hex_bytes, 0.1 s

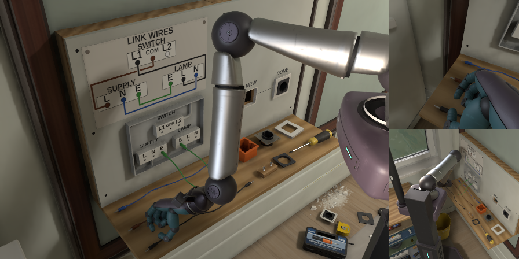R -100 765 606, -36 86 -35, -70 0 72, 8, tips 18 30 106, 18 64 108, 6 43 74, -10 40 66, -22 39 60. Base. Camera 802, 0 57 82, 100 0 0

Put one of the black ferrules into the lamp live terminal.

7DF7F4875800800800EA6800800800800800800800800800800800800800800800800800800
